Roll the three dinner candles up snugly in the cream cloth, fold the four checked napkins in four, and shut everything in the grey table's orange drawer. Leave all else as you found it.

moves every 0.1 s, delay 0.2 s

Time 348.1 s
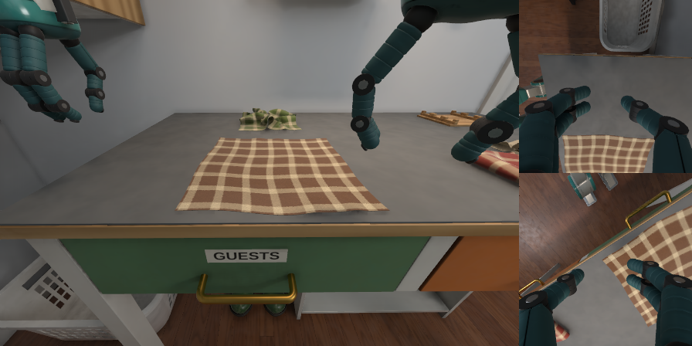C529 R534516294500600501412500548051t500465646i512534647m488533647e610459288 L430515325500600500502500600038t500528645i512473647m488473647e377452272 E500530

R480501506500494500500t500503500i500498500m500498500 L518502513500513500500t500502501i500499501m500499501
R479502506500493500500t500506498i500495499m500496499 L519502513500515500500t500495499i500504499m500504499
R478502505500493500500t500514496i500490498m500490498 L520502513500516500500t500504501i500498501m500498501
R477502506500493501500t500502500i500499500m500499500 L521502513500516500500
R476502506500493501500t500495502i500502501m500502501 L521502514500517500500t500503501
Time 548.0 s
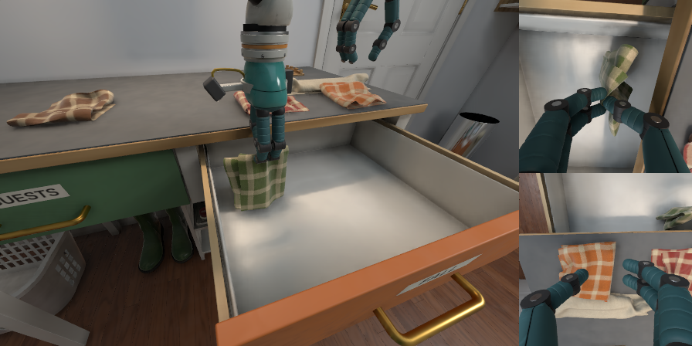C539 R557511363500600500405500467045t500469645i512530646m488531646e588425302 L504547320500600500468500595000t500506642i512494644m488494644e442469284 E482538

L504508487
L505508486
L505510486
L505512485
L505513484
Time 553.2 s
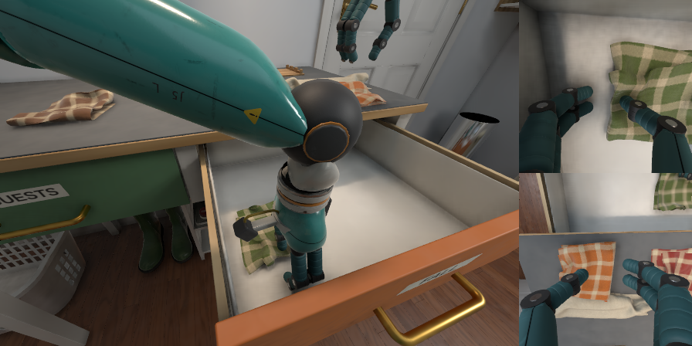C539 R557511363500600500405500467045t500469645i512530646m488531646e588425302 L516577288500600500468500595035t500527646i512475647m488476647e448487281 E482538

hold
L500495500
L500490500
L500486501
L500484501t500503500i500497500m500496500
L499481502
L498479504
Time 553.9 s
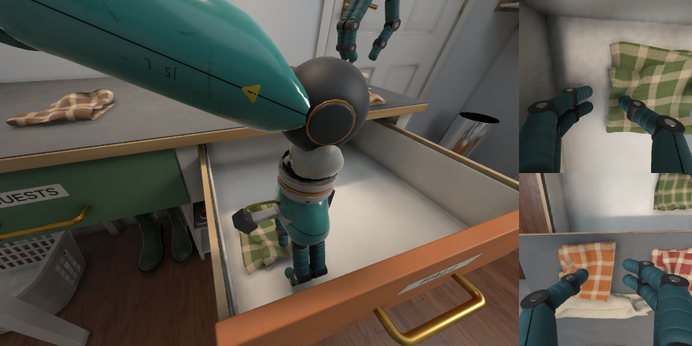C539 R557511363500600500405500467045t500469645i512530646m488531646e588425302 L516573288500600500468500595033t500526646i512475647m488476647e447485281 E482538

L497477508
L496475511
L495474512
L494474513t500502500i500498500m500498500
L493472514
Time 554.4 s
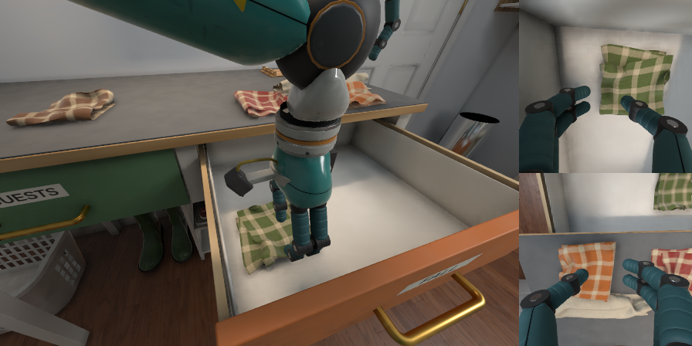C539 R557511363500600500405500467045t500469645i512530646m488531646e588425302 L514560292500600500468500595040t500529646i512472647m488472647e444478283 E482538

L491470515e491478502
L489469517
L488470517
L489475514
L492481511
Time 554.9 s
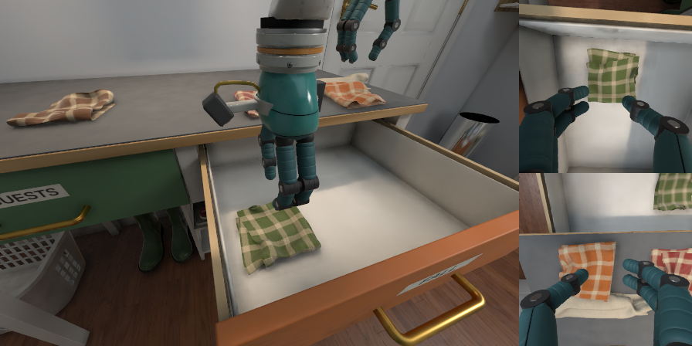C539 R557511363500600500405500467045t500469645i512530646m488531646e588425302 L509545300500600500468500595043t500531646i512471647m488470647e439467284 E482538

L496490507
L499496503
hold
hold
hold
R501499500
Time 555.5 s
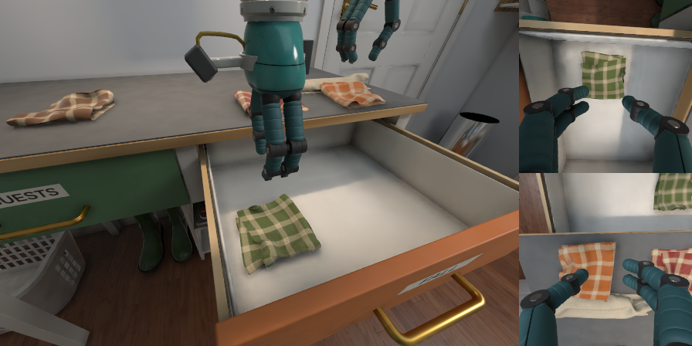C539 R557511363500600500405500467045t500469645i512530646m488531646e588425302 L506537304500600500468500595043t500531646i512471647m488470647e436462284 E482538

R503498501501500500500
R507495502501501500500
R510492503502502500500
R513489504502502499500
R516487504503502499500
R520486504503502499500e510492491
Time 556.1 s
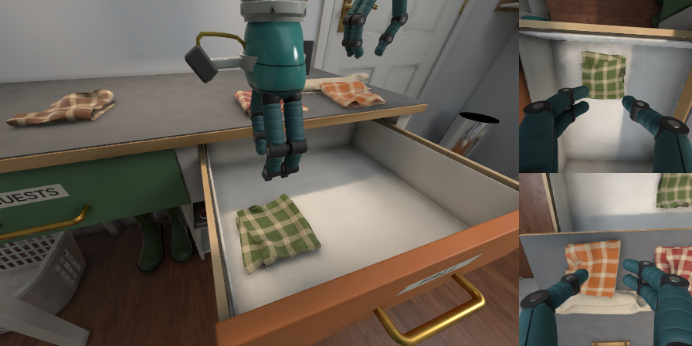C539 R559509364500600501405501469045t500469645i512530646m488531646e590424301 L506538304500600500468500595043t500531646i512471647m488470647e436462284 E482538

R523484503503503499500e510491490
R525483503504504500500e513492489
R528483502504504500500e516493487
R530482501503504500500e517494486
R532483499503504500500e519496485
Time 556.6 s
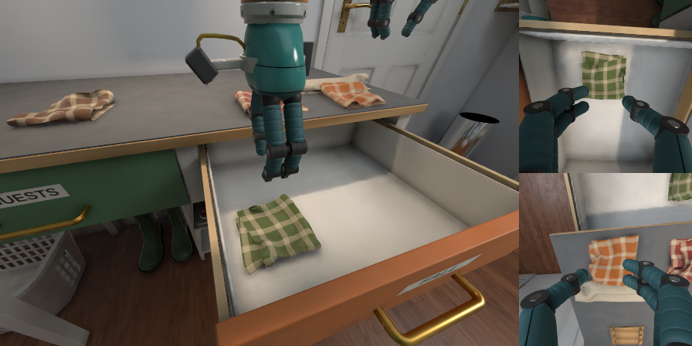C539 R572501366501600508403503475045t500469645i512530646m488531646e596421296 L506538304500600500468500595043t500531646i512471647m488470647e436463284 E482538

R534485498503505501500e520497484
R533487496503505502500e521499484
R532490494502504502500e522501483
R531494493502504503500e522505484
R529498492501504504500e522507484
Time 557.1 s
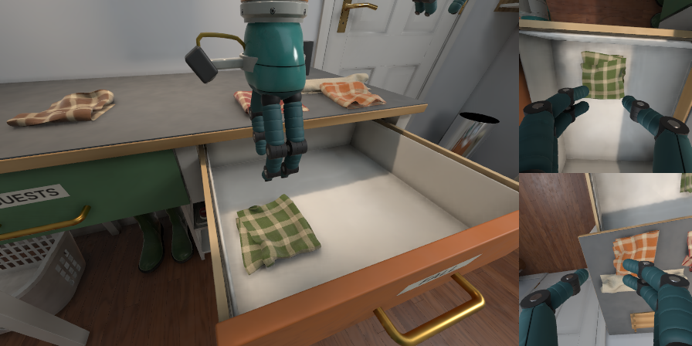C539 R589493365499599513401502483045t500469645i512530646m488531646e607419288 L506538304500600500468500595043t500531646i512471647m488470647e436462284 E482538

R526502491500504504500e522511486
R522506490500503505500e522513487
R518512490499502506500e521517489
R512516490499501507500e519519492
R506519492498500506500e517522494
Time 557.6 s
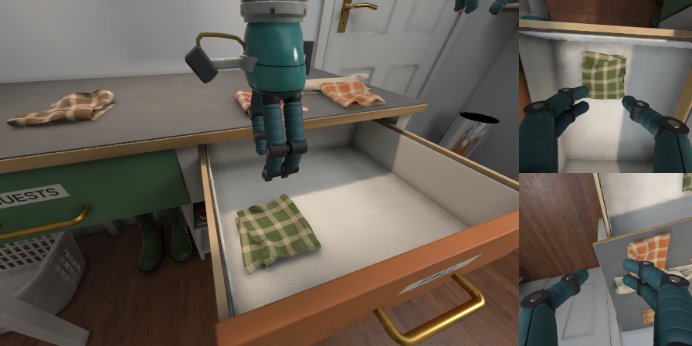C539 R603494360491599515401493489045t500469645i512530646m488531646e620424280 L506538304500600500468500595043t500531646i512471647m488470647e436462284 E482538

R502520493497500506500e515524498
R499520495497501506500e512523500
R497521498497502505500
R494520500496503504500e506523506
R492519501496503504500e503521508
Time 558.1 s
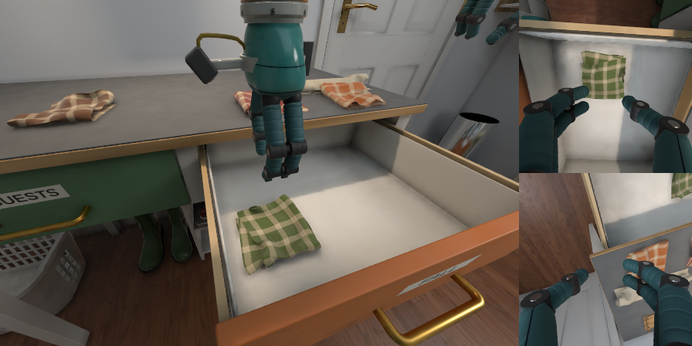C539 R604504357480597511402482490045t500469645i512530646m488531646e629436278 L506538304500600500468500595043t500531646i512471647m488470647e436462284 E482538

R486518504496502503500e500520511
R483518504496502502500e498519513
R478516506496501502500e495518516
R476515506496499501500e492515518
R474511507497498500500e490512519
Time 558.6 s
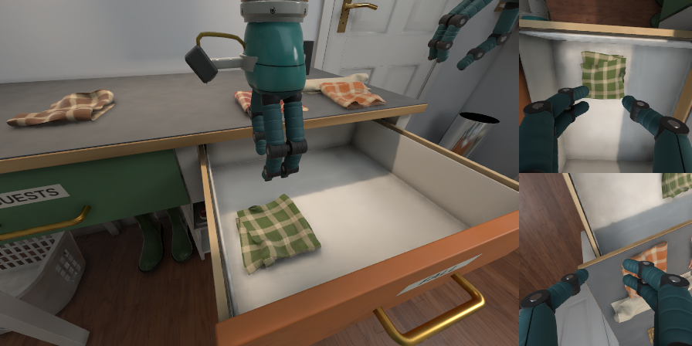C539 R596515358474597503403475496045t500469645i512530646m488531646e630447283 L506538304500600500468500595043t500531646i512471647m488470647e436462284 E482538

R472509506497498499500e488510519
R472506507497497498500e488508519
R472505507498497497500e486505519
R473502507499497497500e485500518
R473500506499496496500e484501518
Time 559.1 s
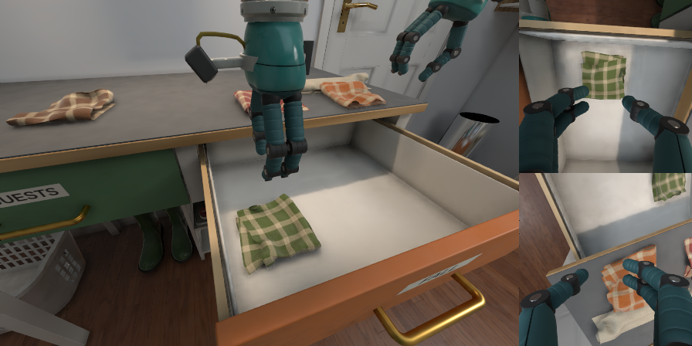C539 R581520361477597496403476492045t500469645i512530646m488531646e624454293 L506537304500600500468500595043t500531646i512471647m488470647e436462284 E482538

R474497507500496496500e483498518
R476497507500496496500e483495516
R478493507501497495500e483494515
R480493506501497495500e485495512
R482493505501497495500e486493510
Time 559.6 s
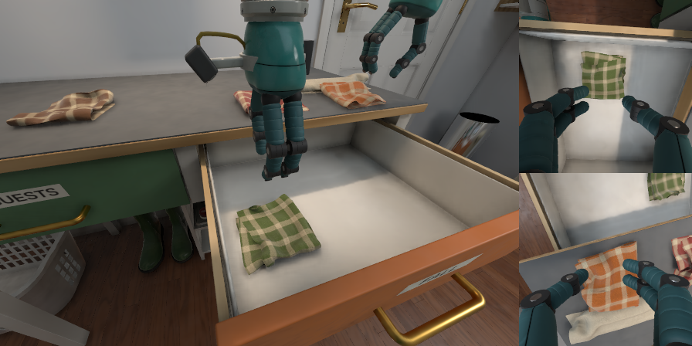C539 R567519365485599494402484486045t500469645i512530646m488531646e615453302 L506537304500600500468500595043t500531646i512471647m488470647e436462284 E482538

R484493505502498495500e486492510
R487492505502498495500e488493508
R488492504502498496500e489493507
R490493504502498497500e490493506
R492492504502499497500e492493504
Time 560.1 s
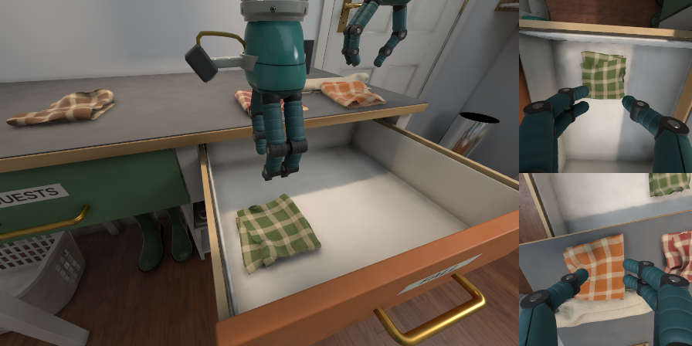C539 R558515367495600497402494481045t500469645i512530646m488531646e607450308 L506538304500600499468500595043t500531646i512471647m488470647e436462284 E482538

R494495502501499497500e493496504
R495497502e494495503
R497497502501499499500e496496502
hold
hold
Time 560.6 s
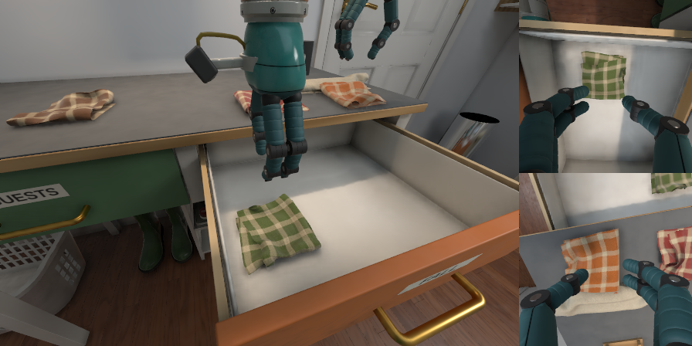C539 R555511369499600500402499478045t500469645i512530646m488531646e603446310 L506537304500600500468500595043t500531646i512471647m488470647e436462284 E482538

hold
R500500500 L492493502t500498500i500501500m500501500
L483485505t500493499i500505499m500506499
L477479507t500497500i500504500m500504500
L474477508t500493499i500506499m500506499
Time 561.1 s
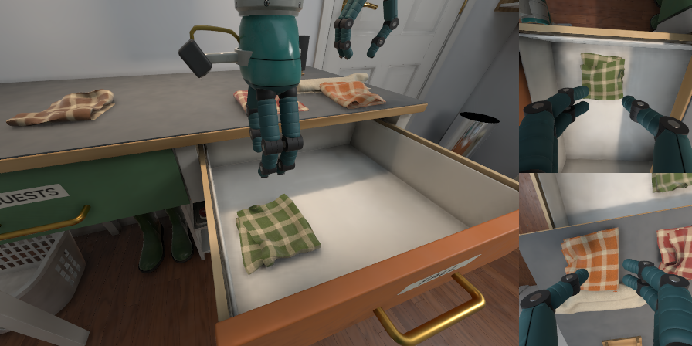C539 R555511369500600500402500478045t500469645i512530646m488531646e602446311 L504535304500600500468500595042t500530646i512471647m488471647e435462284 E482538

L471477509t500486496i500511497m500511497
L470478509t500501500i500501500m500501500
L469482509t500505501i500497501m500497501
L469488509t500506502i500497501m500497501
L468494509t500501501i500499501m500499501
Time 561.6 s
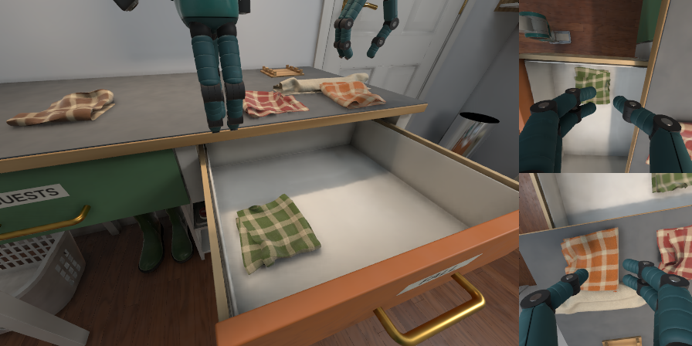C539 R555511369500600500402500478045t500469645i512530646m488531646e603446311 L489523309500600500468500595025t500521644i512479645m488479646e422455280 E482538

L466497510
L464498511
Rt500504500i500496500m500496500 L462498512
R499502501i500495500m500495500 L460499512
R498505501t500504500i500495500 L458499513
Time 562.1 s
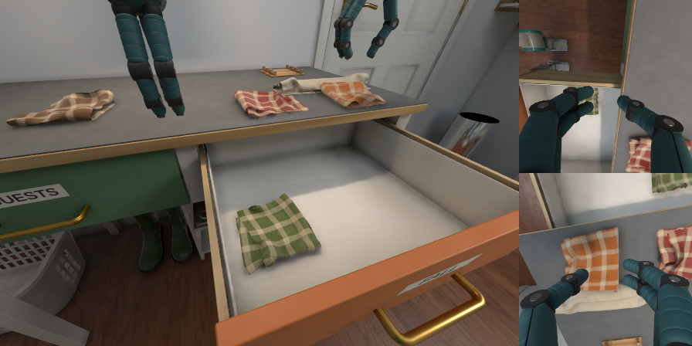C539 R555511369500600500402500478045t500469645i512530646m488531646e603446311 L470521314500600500468500595031t500524645i512477647m488477647e409453274 E482538

R497508502t500504500i500495500m500495500 L457499513500501500500e481496486
R497510503i500498500m500498500 L455499513
R497511503t500510497i500493498m500492498 L455499513
R496510503500500499500t500502500i500498500m500498500 L456499513500501501500
R496511504t500507499i500494499m500494499 L457500513
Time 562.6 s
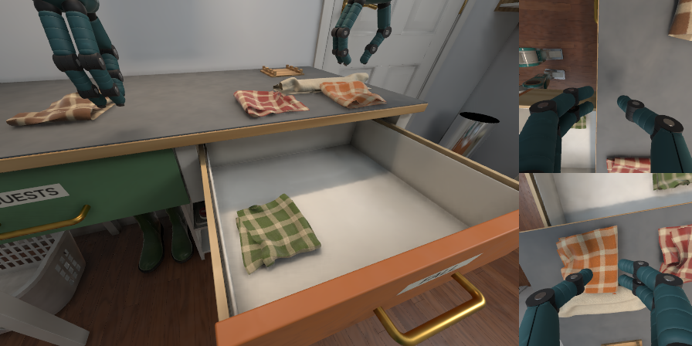C539 R553515370500600500402500478032t500475645i512524646m488524646e601447312 L446520321501600500469501595030t500524645i512477647m488477647e398452266 E482538

R496512504t500496502i500502501m500502501 L458499513
R496512503 L460499512501501500500
R496511503 L462500511
R496511504 L464500511
R496511504 L467499510
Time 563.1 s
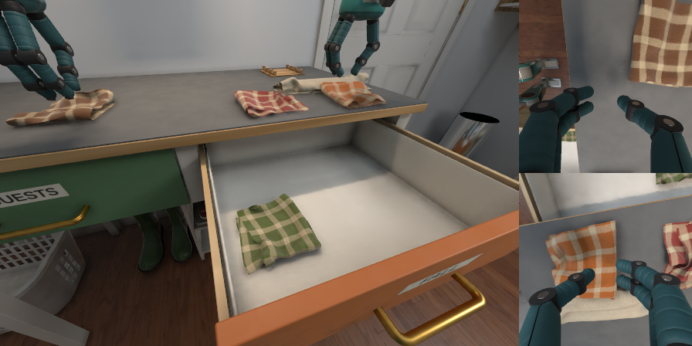C539 R551521372501600500402501478028t500477645i512522646m488522646e598450314 L423520327500600500471500596030t500524645i512477647m488477647e392453260 E482538

R497510503 L471500508500501500500
R497508502 L474500507
R497506502 L479500506
R498505502 L484500505
R499503501500501500500 L491500503
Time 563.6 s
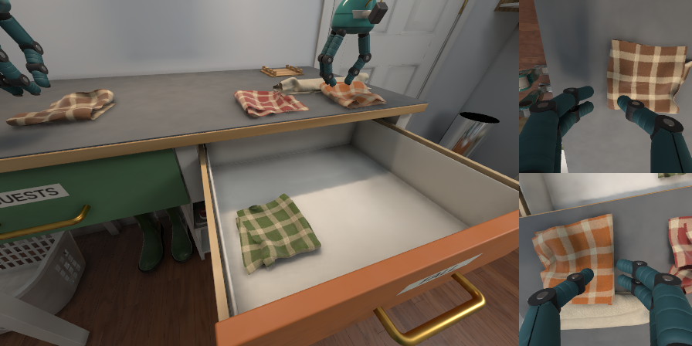C539 R549526373501600500402501478030t500476646i512523646m488523646e596453315 L407519332501600500471500596030t500524645i512477647m488477647e391454259 E482538

R500501500
R500500500500500500500
hold
R500500500 L500501500
L500506500
L500511500
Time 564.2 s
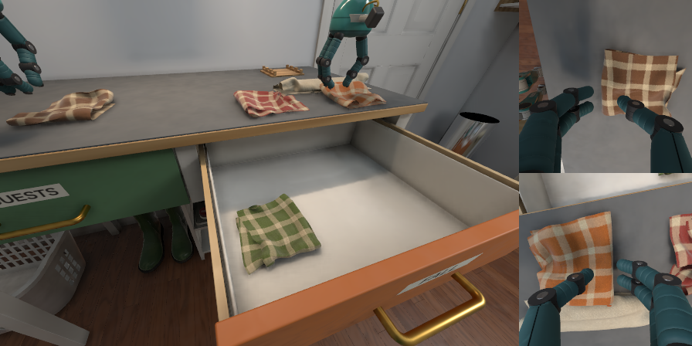C539 R549527374501600500402501479030t500476646i512523646m488523646e595454316 L403519333501600500471500596030t500524645i512477647m488477647e391455259 E482538

L500515501
L499517501
R500503500 L499518500500501501500
R500506500 L499516500
R500508500 L500513501
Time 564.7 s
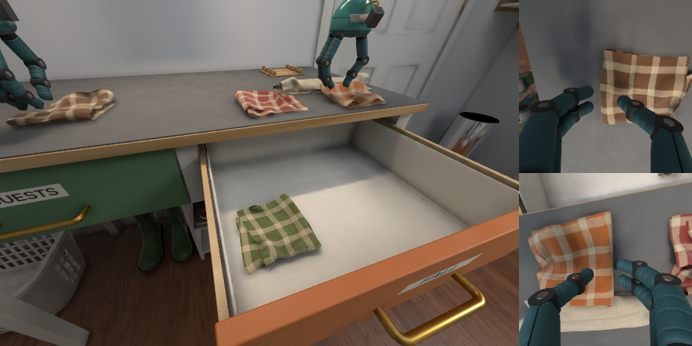C539 R549527374501600500402501479030t500476646i512523646m488523646e595454316 L403527333500600500471500596030t500524645i512477647m488477647e391458260 E482538

R500509500 L501511500
R500510500 L501509500
R500510500 L500508500
R500508500 L499506500
R500506500t500501500 L499505500i500501500m500501500
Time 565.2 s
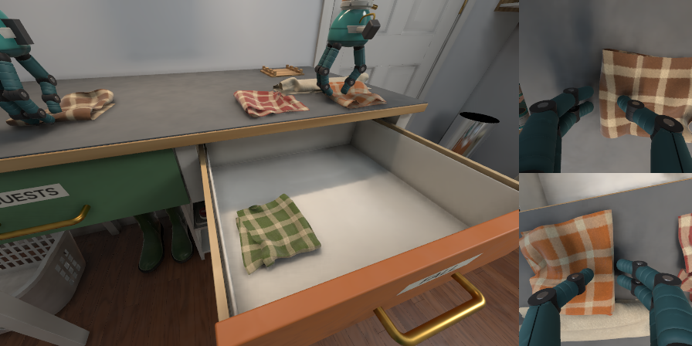C539 R549532374501600500402501479030t500476646i512523646m488523646e594456316 L403533333500600500472500596030t500524645i512477647m488477647e392461260 E482538

R502503500t500504499i500498500m500498500 L499503501t500496499i500503499m500504499
R503501500t500504500i500497500m500497500 L499502502t500497500i500504500m500504500
R503501500t500504499i500497499m500497499 L499502503t500496499i500504499m500504499
R502500501t500510497i500492498m500492498 Lt500491497i500508498m500508498
R502500501t500502500i500499500m500499500 L499501502t500484494i500513496m500514496
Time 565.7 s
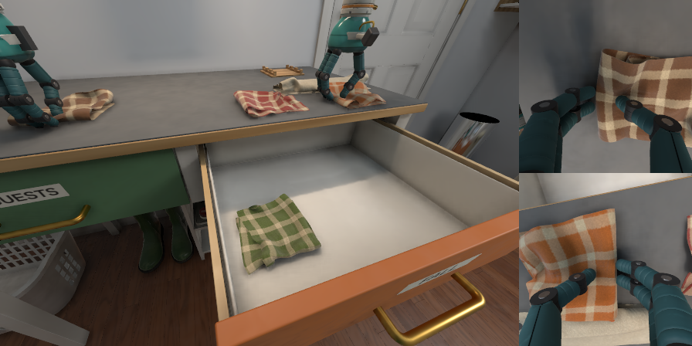C539 R550534374501600500402501479024t500479645i512521646m488521646e594457316 L403534334500600500472500596025t500521645i512479647m488478647e392462261 E482538

Rt500508497i500493498m500494498 L499501503t500480491i500516494m500517494
R502500500t500515494i500487496m500488496 L500500503t500483492i500515494m500515494
R502500500t500520490i500483494m500483494 L500499502t500488495i500511496m500511496
R502500501t500516492i500486495m500486495 L500500502i500511496m500511496
R502500501t500511495i500489496m500489496 L499500503t500490496i500511496m500511496
